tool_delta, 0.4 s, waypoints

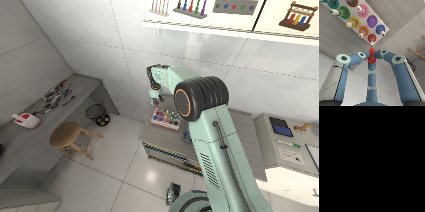R -19 587 481, 1 100 1, -100 1 7, 12, tips 0 -13 146, 12 7 146, -13 7 146. Base. Camera 787, 0 79 61, 100 0 0

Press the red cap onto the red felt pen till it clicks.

R501498518501499500488t500512494i484491491m515492491 B500500500
